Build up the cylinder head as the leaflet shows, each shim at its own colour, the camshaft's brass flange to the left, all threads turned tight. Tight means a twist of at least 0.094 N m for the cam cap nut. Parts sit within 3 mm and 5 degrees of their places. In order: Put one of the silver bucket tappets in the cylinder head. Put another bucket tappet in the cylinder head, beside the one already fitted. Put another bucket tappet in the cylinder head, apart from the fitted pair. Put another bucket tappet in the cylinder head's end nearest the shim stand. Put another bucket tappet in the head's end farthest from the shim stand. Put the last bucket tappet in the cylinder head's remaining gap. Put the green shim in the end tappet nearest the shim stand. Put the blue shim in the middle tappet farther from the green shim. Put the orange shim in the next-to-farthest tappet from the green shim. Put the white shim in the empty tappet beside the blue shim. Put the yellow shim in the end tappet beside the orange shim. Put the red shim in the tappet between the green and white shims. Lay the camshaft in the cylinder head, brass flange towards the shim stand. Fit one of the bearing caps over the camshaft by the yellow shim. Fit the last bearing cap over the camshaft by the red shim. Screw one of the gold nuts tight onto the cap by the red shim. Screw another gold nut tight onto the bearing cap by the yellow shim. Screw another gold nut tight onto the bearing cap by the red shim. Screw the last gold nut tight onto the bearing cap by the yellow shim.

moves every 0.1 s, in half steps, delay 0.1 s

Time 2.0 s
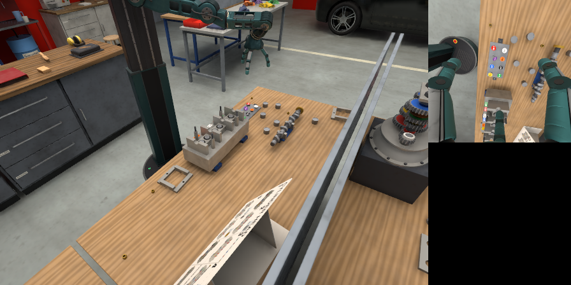C541 R543629554500600500554500416148t500416653i573542653m427542653e489560553

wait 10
B502500503
B506500512
B511500526
R503502500 B516501539
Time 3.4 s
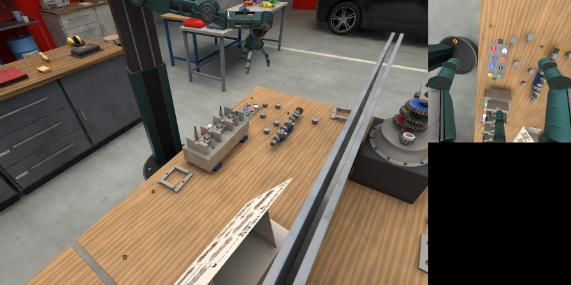C541 R544629556500600500556500417148t500416653i573542653m427542653e492560554

B522501549
B526501557
R503500500 B529502565
B532502572
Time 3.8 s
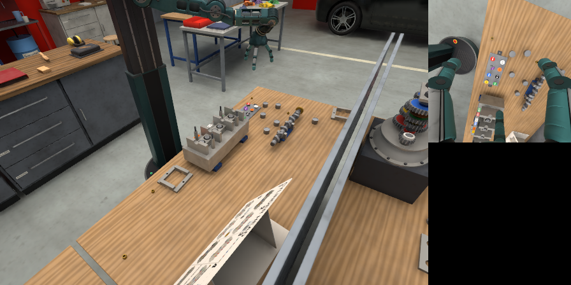C541 R554629572500600500568500427148t500416653i573542653m427542653e502560562

R500500503 B534502575
B534502576
B533503577
B533503574
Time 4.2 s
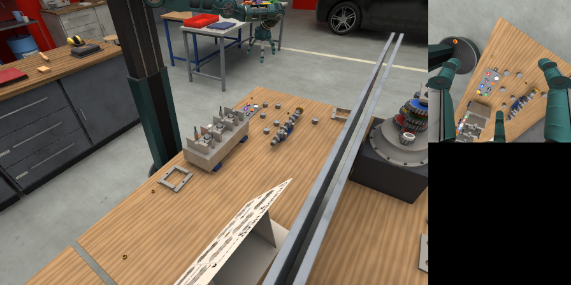C541 R563629600500600500585500447148t500416653i573542653m427542653e514560576

B531502567
B527502559
B523502552
B519501543
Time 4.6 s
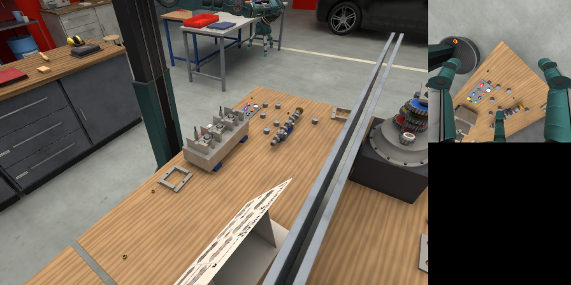C541 R565629620500600500593500462148t500416653i573542653m427542653e522560589

R498498498 B514501530
B509501519
hold
R499498496
